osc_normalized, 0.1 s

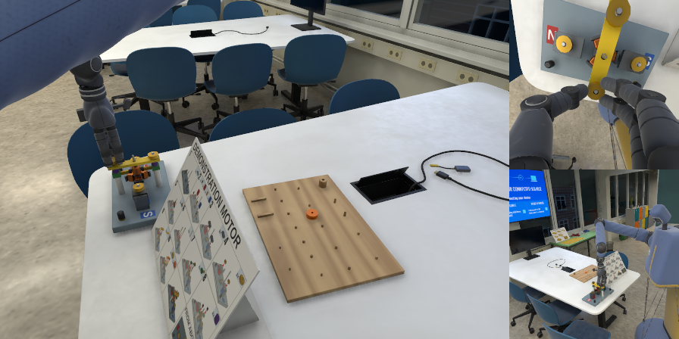R 615 51 150, 0 0 -100, -49 -87 0, 17, tips 0 -20 176, 15 19 177, -15 19 177. Base. Camera 123 -710 650, 71 42 -56, 51 -86 -1

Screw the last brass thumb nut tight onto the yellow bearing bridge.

[0.003, -0.005, 0.000, 0.001, 0.001, -0.282, 0.97, 0.000, 0.000, 0.000, 0.000, 0.000, 0.000, 0.000, 0.000, 0.000, 0.000, 0.000, 0.000]
